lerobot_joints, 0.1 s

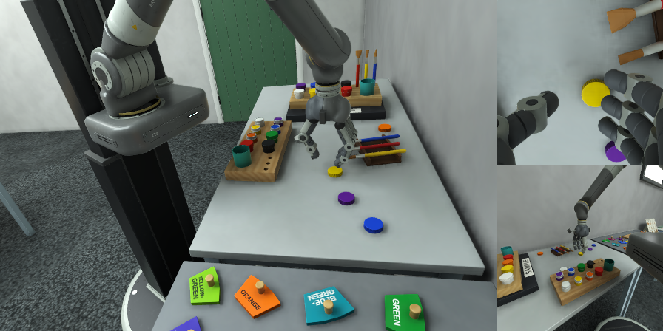R joints -7 43 38 113 -53 45 42, 448 305 62, -1 0 -100, 95 30 -1, 47, tips 0 -36 176, 30 34 178, 0 34 178, -30 34 178. Torso joints 778. Base. Camera 827 -374 530, -61 59 -53, 75 65 -14
{"j1.pos": -6.9, "j2.pos": 42.7, "j3.pos": 37.9, "j4.pos": 113.1, "j5.pos": -53.0, "j6.pos": 45.3, "j7.pos": 41.9, "grip.pos": 31, "thumb_x.pos": 0.0, "thumb_y.pos": -36.0, "thumb_z.pos": 175.8, "index_x.pos": 30.3, "index_y.pos": 33.8, "index_z.pos": 178.4, "middle_x.pos": 0.0, "middle_y.pos": 33.8, "middle_z.pos": 178.2, "ring_x.pos": -30.3, "ring_y.pos": 33.9, "ring_z.pos": 178.2, "t1.pos": 778.4, "forward.pos": 0.0, "left.pos": 0.0, "turn_left.pos": 0.0}

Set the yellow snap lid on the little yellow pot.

{"j1.pos": -7.0, "j2.pos": 44.6, "j3.pos": 36.4, "j4.pos": 110.4, "j5.pos": -53.4, "j6.pos": 45.2, "j7.pos": 42.1, "grip.pos": 31, "thumb_x.pos": 0.0, "thumb_y.pos": -36.3, "thumb_z.pos": 175.8, "index_x.pos": 30.3, "index_y.pos": 34.2, "index_z.pos": 178.5, "middle_x.pos": 0.0, "middle_y.pos": 34.0, "middle_z.pos": 178.2, "ring_x.pos": -30.3, "ring_y.pos": 33.3, "ring_z.pos": 178.4, "t1.pos": 778.5, "forward.pos": 0.0, "left.pos": 0.0, "turn_left.pos": 0.0}
